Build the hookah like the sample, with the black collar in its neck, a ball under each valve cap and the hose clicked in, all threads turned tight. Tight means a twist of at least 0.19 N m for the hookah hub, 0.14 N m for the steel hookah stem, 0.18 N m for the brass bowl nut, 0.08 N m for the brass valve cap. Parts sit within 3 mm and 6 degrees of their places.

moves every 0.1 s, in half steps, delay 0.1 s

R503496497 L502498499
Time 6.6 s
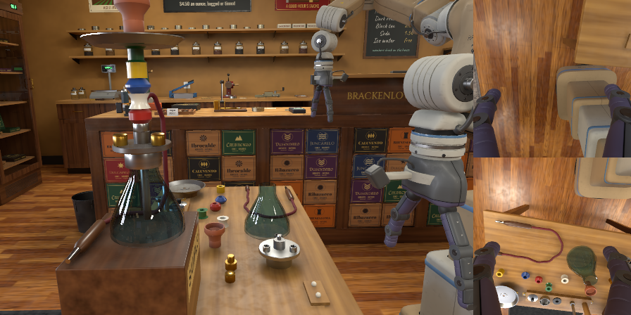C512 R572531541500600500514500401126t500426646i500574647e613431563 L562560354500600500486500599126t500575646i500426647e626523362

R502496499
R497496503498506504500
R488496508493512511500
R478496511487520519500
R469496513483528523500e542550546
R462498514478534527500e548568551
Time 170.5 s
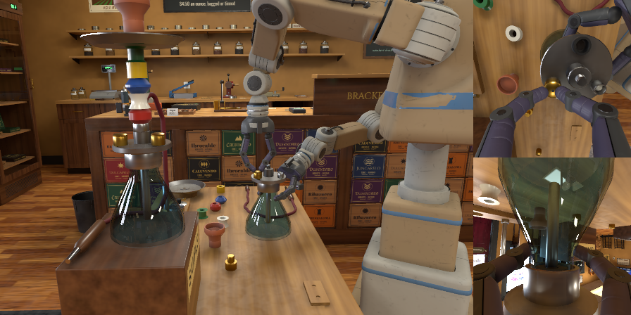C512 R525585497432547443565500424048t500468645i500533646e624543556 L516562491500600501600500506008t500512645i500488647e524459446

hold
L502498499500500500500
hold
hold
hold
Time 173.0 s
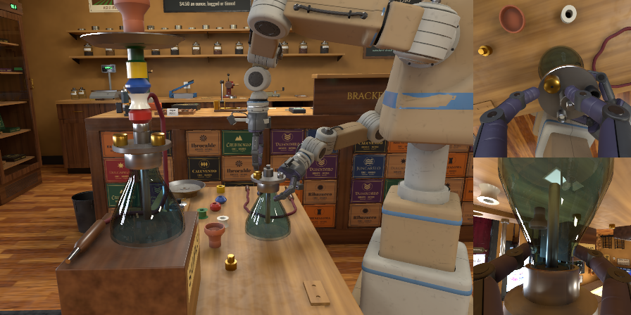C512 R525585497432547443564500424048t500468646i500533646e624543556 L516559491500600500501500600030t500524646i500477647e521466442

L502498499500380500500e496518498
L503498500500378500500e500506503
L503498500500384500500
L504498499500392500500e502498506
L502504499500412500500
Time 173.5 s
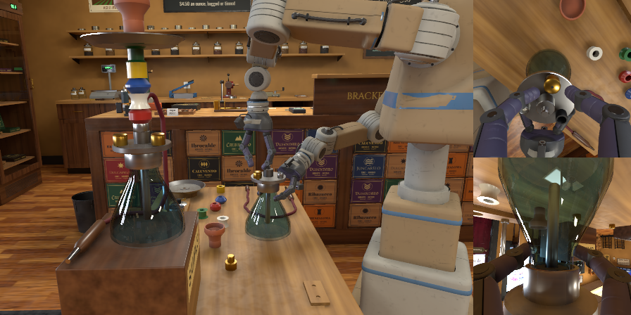C512 R525585497432547443564500424048t500468646i500533646e624543556 L516559491500600500419500558030t500524646i500477647e520469442

L503520500500452500500
L503534500
L503524500500498500500
L502510499
hold
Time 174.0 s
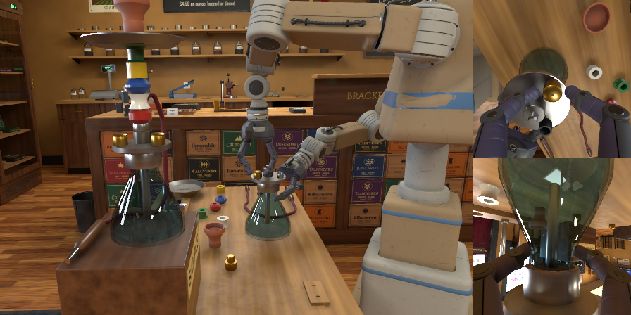C512 R525585497432547443564500424048t500468646i500533646e624543556 L516565491500600500405500531030t500524646i500477647e520472443

hold
hold
Lt500495500i500505500
L503498500498502501500
Lt500495500i500505500
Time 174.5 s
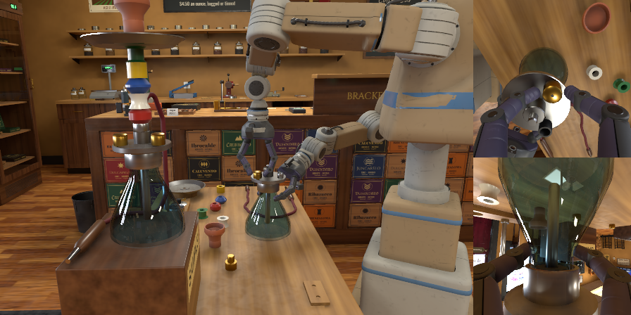C512 R525585497432547443564500424048t500468646i500533646e624543556 L516565491500600500405500531024t500521646i500480647e520472443

L502498499500502500500t500498500i500505500
L503496497500504500500t500493498i500510497
L503498497500508500500t500480491i500530485
L503498500500516500500t500468482i500543471
L503496500500524500500t500469483i500541473
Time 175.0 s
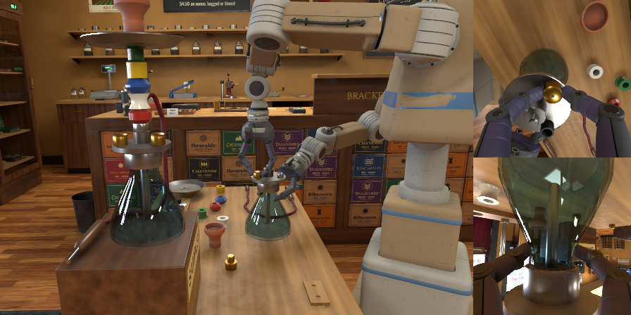C512 R525585497432546443564500424048t500468646i500533646e624543556 L516565491500600500407500536018t500518646i500484646e520472443

L503496500500528500500t500470484i500540475
L503496500500530500500
L504496499500530500500
L504496499501530502500e504488505
L504496499500528500500
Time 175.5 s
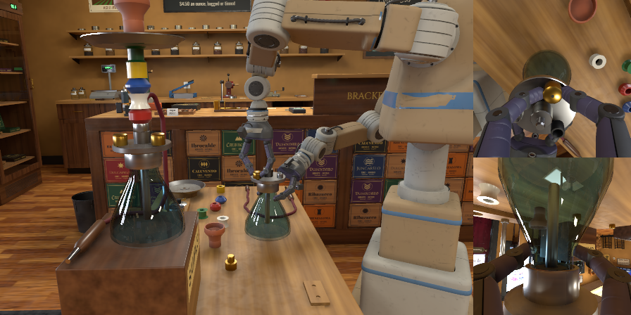C512 R524585497432546443564500424048t500468646i500533646e624543556 L515565491500600500419500558017t500518645i500484646e520471443

L504496499500528500500
L506496500500530500500
L506496500500530500500
L506496500500530500500
L504496499500528500500
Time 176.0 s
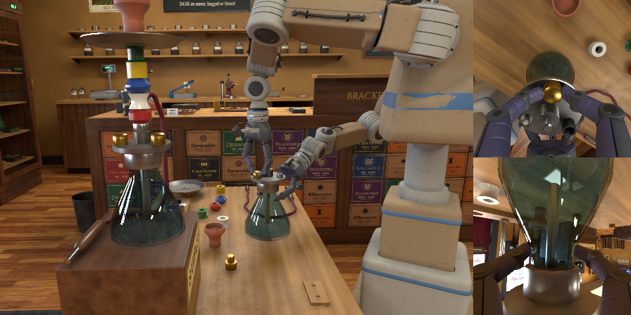C512 R524585497432546443565500424048t500468646i500533646e624543556 L515565491500600500438500579017t500518645i500484646e521468444

L504496499500530500500
L506496500500530500500
L506496500500528500500
L506496500500528500500
L506496500500530500500
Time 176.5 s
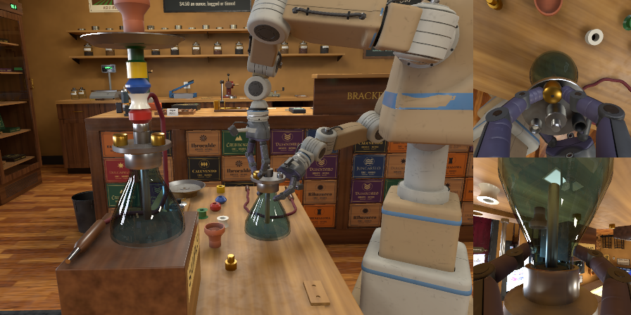C512 R524585497432546443565500424048t500468646i500533647e624543556 L515565491499600500460500592017t500518645i500484646e521467444

L504496499500530500500
L504496499500530500500
L504496499500530500500
L506496500500528500500
L506496500500528500500
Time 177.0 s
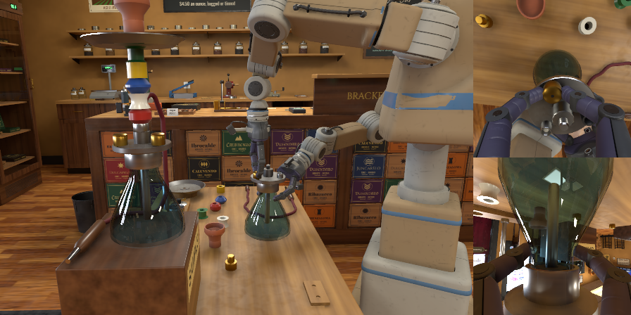C512 R524584497432546443564500424048t500468646i500533647e624543556 L515565491499600500485500599017t500518645i500484646e522466445

L506496500500522500500
L504496499500516500500
L504496499499512498500
R503496500500500500500 L503496500500496500500
hold
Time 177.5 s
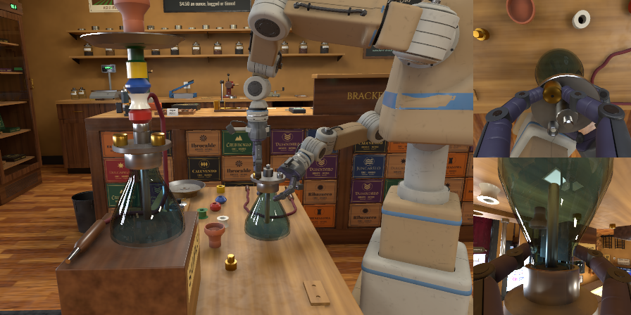C512 R524584497432546443564500423048t500468646i500533647e624543556 L515565491500600500496500600017t500518645i500484646e522465445

hold
L504496499
hold
hold
L504496499500504500500
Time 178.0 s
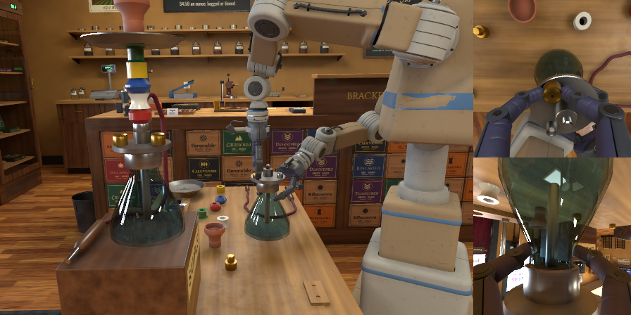C512 R524584497432546443564500423048t500468646i500533647e624543556 L515565491499600500494500600017t500518645i500484646e522465445

L504496499500506500500
L503496500500506500500
R503498500 L503496500500506500500
hold
hold
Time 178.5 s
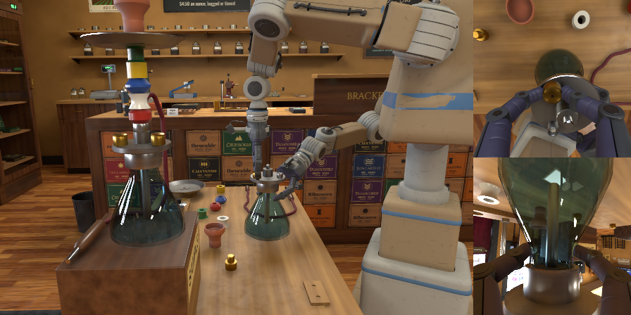C512 R524584497432546443564500423048t500468646i500533647e624543556 L515565491500600500498500600017t500518645i500484646e522465445

Lt500475488i500535481
Lt500489496i500516494
Lt500501500i500499500
Lt500503500i500498500
Lt500503500i500497500
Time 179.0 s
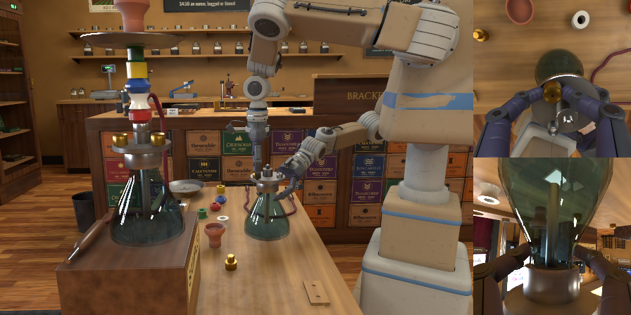C512 R524584497432546443564500423048t500467646i500533647e624543556 L515565491500600500498500600022t500520646i500482646e522465445

L504498499
hold
Li500498500
Lt500501500i500498500
L503496500500492500500i500498500
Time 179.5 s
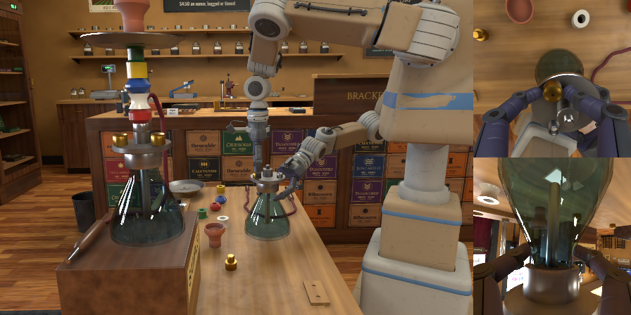C512 R524584497432546443564500423048t500468646i500533647e624543556 L515565491500600500499500600026t500522646i500479646e522465445

L501496502500484500500t500501500i500498500
L500498500500486500500t500501500
L502498499
hold
hold
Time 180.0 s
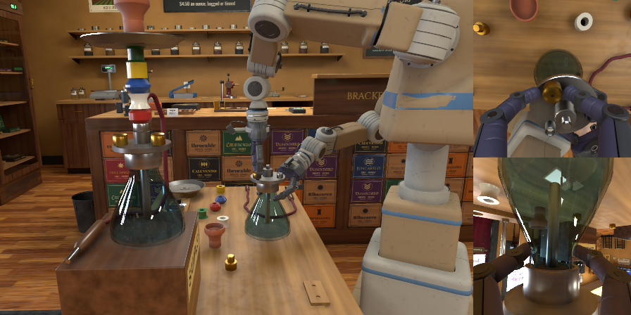C512 R524584497432546443564500423048t500468646i500533647e624543556 L515565491500600500491500600029t500523646i500477646e522466445

L502470493500494500500t500503500i500497500
L501446483500484500500
L498448454502460499500
L493470424502436499500
L488498397500424497500
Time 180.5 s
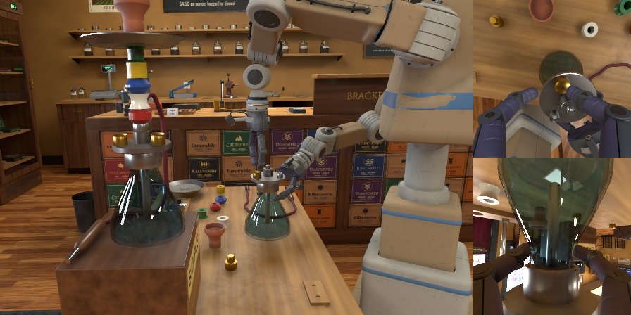C512 R524584497432546443564500423048t500468646i500533647e624543556 L515557485500600501472499596035t500526646i500475646e521461438

L485518381499420496500
L487534377498426494500e490526393
L488540378498432494500e500526398
L488544381497436497500e507534400
L488548378497436497500e514552393
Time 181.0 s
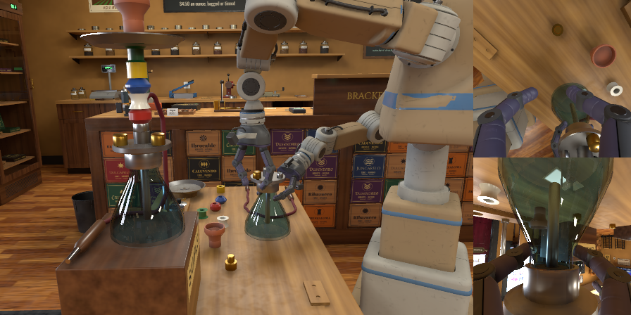C512 R524584497432547443564500423048t500468646i500533647e624543556 L511564455503600502418501558035t500526646i500474646e518466411

L490550380496438498500e521552398
L490550383497440500500e530552406
L491552384497440500500e538548415
L491552384496442501500
L491552384497442503500
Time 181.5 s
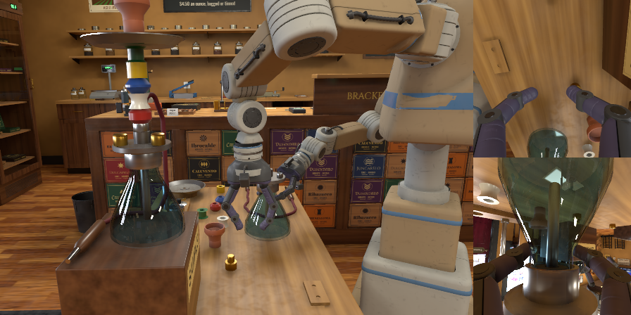C512 R524584497432547443564500423048t500468646i500533647e624543556 L508578423504600502400504506035t500526646i500474646e525479384

L491550384498442504500
L492550386498442504500
L494544397495450504500
L497534419495460504500
L496522446498472504500
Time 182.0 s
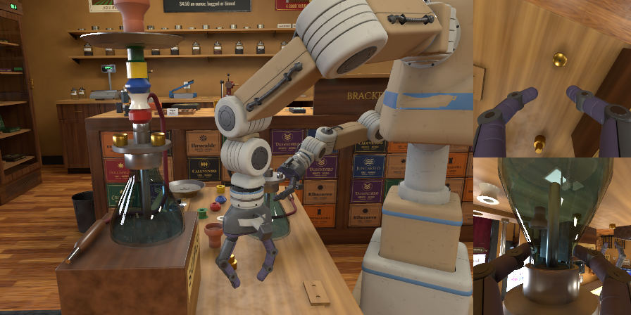C512 R524584497432547443564500423048t500468646i500533647e624543556 L505593393501600500411501455035t500526646i500474646e536485368

L498510473500484503500
hold
hold
hold
hold
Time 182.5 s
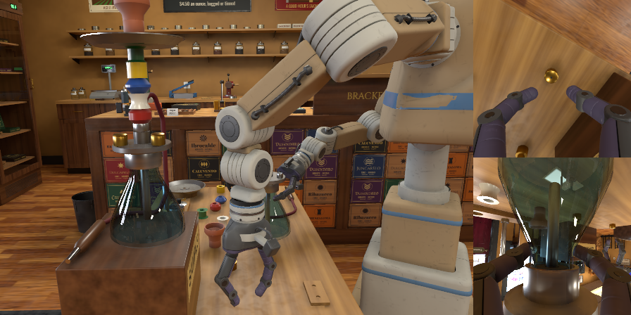C512 R524584497432546443564500423048t500468646i500533647e624543556 L504594389500600500414500449035t500526646i500474646e537486368

R503498500 L504520502
R503500500 L504544502
R503502500 L504556502
R503504500 L504552502e487534522
L504544502
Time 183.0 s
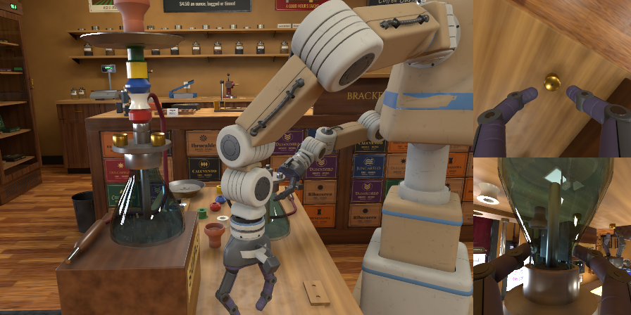C512 R524585497432546443564500423048t500468646i500533647e624543556 L505605390500600500414500449035t500526646i500474646e534491372

L503532500
L500514500
hold
hold
hold
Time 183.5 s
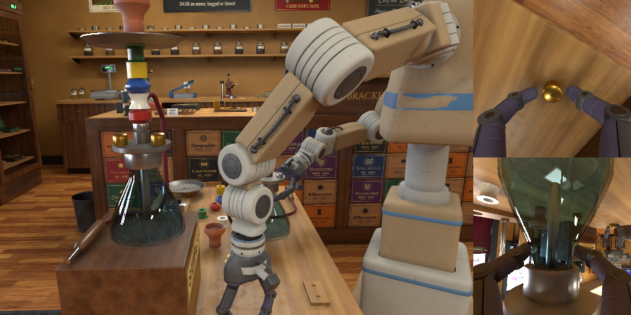C512 R524585496432546443564500423048t500467646i500533647e624543556 L505610390500600500414500449035t500526646i500474646e533494374

Lt500489500i500511500
Lt500495499i500508498
Lt500497500i500503500
Lt500499500i500502500
Lt500489497i500514496
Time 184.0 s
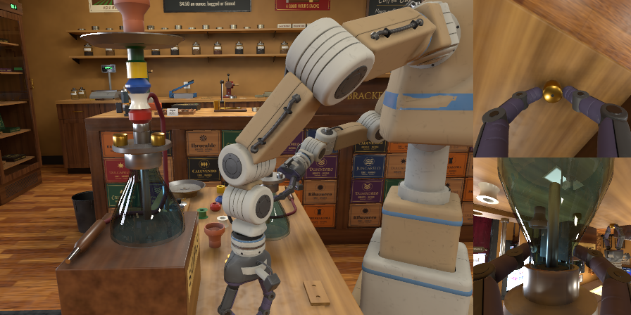C512 R524585496432546443564500423048t500467646i500533647e624543556 L505610390500600500414500449024t500521646i500480646e533494374

Lt500481493i500526489
Rt500523493i500465487 Lt500478490i500531484
hold
Lt500479490i500531484
hold
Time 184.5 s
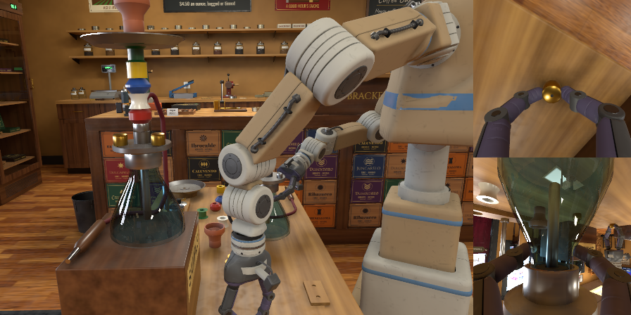C512 R524585496432546443564500424048t500467646i500532647e624543556 L505610390500600500414500449018t500517645i500483646e533494374

L504482505500498500500t500479491i500531485
L505456512500494500500
L510432533498482501500
L518416561497466500500
L524414587499456498500
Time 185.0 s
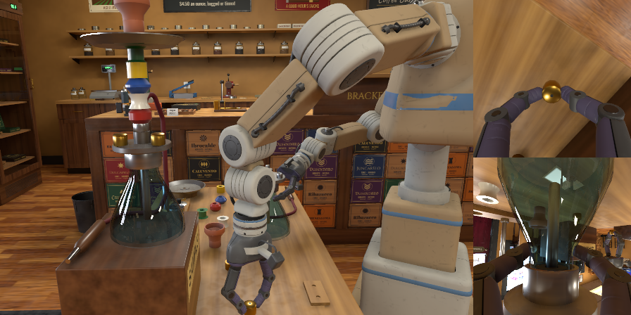C512 R524585496432546443564500423048t500467646i500532646e624543556 L506598396500600499421499438018t500517645i500483646e535489370

L529418602500454500500
L532426609500456500500
L533430613502460499500
L535436615502460499500e452484567
L536436619502460499500e448476581
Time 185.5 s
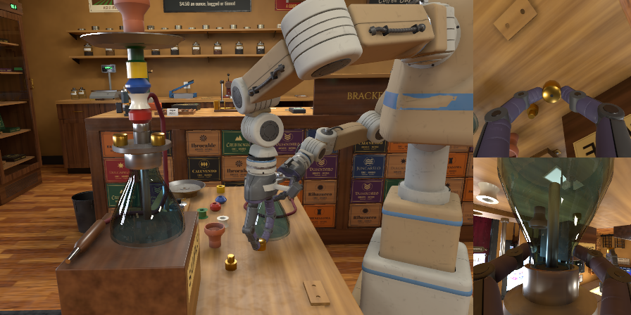C512 R524585496432546443564500424048t500467646i500532646e624543556 L514579424499600500450499413018t500517645i500483646e528485379

L536440619502462499500e447462598
Re497498500 L537442621502462499500e451450612
L536446619500462500500e463442623
L536450619500462497500e476448623
L534452623500460497500e488450628
